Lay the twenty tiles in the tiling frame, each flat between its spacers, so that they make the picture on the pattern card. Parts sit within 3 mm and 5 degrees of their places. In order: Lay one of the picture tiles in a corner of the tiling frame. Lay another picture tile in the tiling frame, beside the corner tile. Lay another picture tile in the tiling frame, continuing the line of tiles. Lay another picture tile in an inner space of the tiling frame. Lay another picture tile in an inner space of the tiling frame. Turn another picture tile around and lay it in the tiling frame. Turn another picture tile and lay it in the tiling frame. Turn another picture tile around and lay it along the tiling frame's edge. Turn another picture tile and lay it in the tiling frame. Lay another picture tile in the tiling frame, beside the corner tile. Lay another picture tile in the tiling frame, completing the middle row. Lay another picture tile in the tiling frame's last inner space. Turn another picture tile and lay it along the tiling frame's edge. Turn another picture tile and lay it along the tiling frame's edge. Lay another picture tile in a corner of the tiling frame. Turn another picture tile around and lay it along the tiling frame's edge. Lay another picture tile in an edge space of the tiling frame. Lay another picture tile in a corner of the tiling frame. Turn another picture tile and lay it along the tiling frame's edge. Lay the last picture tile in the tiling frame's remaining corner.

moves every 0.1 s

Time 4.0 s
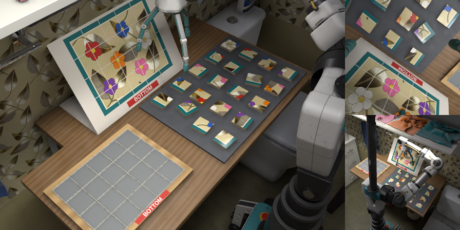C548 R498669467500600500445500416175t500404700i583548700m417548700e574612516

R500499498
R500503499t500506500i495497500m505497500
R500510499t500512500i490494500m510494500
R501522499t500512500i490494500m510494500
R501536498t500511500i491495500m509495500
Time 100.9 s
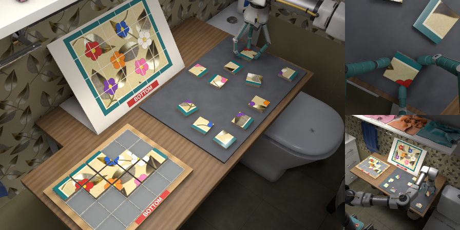C548 R570712518500600500422500562056t500470700i531518700m468518699e631643447

Rt500504499i493496499m508496499
hold
Rt500504499i492496499
R499495496i493496499
R497487494
R487477483501500500500i492496499
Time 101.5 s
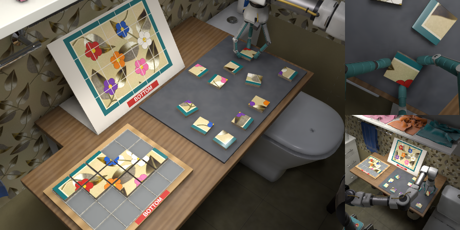C548 R570710517500600500422500562054t500470699i531517700m469517699e631643447

R473468466
R460469450501501499500
R452477440502501499500
R449488436i493497498m508498498
R448495434501500499500
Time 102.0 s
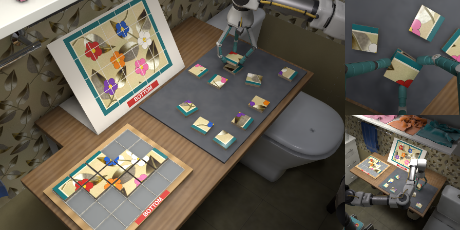C548 R551701495501600503422499563054t500470699i531517700m470518699e630641447

R448497434501500499500
R447498434501500498500
R448498434
R448499434501501499500t500503500i492498499m507497499
R448499434
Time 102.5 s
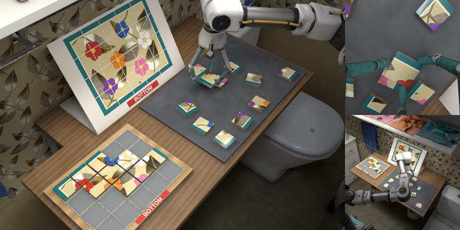C548 R528701468504600505423500563054t500470699i531517699m470518699e617639448

R448498434501500499500
R448498434501500499500
R447498434
R447499434501500499500
R448499434501500499500
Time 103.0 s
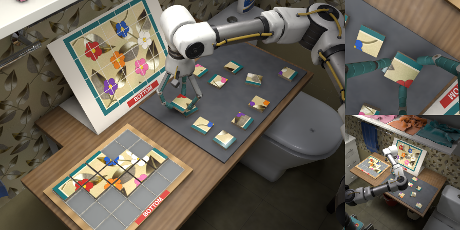C548 R504701440506600507423500564054t500471699i531517700m470518699e594635447

R448498434501501499500
R448499435501501500500
R448499435501501500500
R447499435502500500500e439458458
R448498434502500499500e440457453
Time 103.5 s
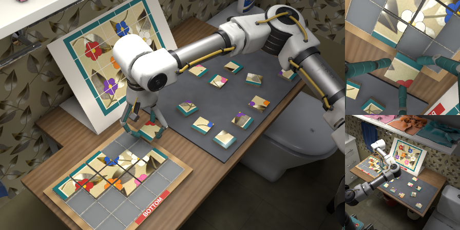C548 R481701412508599509423501564054t500471699i531517700m470518699e565630436

R448496435e441471449
R449499434501500499500e440497450
R447501436501500500500e442502446
R447500435502500500500
R448501434502501500500
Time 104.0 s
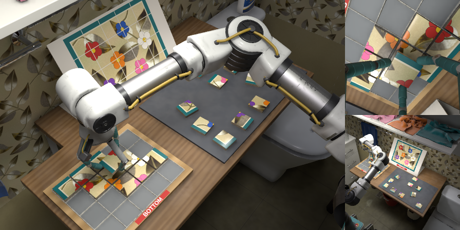C548 R458701385510599512424500565054t500471699i531517700m470518699e539623412

R452503437
R457506444501500500500e459517435
R466506457501500500500t500502500i491498499m507498499e469515443
R477506469
R487506482501500501500
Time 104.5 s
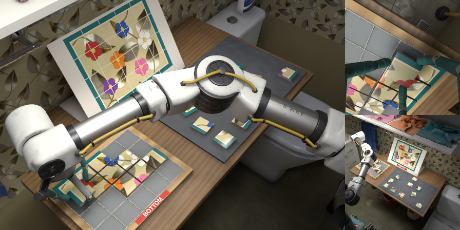C548 R441704365512599513424500565054t500471700i530518700m469518699e522629386

R494503492i492498498
hold
hold
R501499499
hold
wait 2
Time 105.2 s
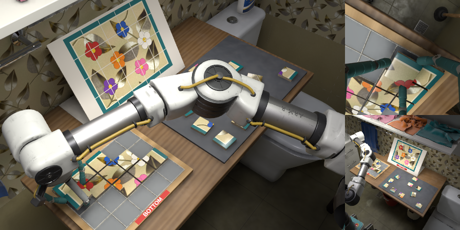C548 R440704364511599513424499565054t500471700i530518699m469518699e521630383

R501499499
R502500500
hold
hold
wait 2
R500500497499502499500t500501499i493498499m507498499
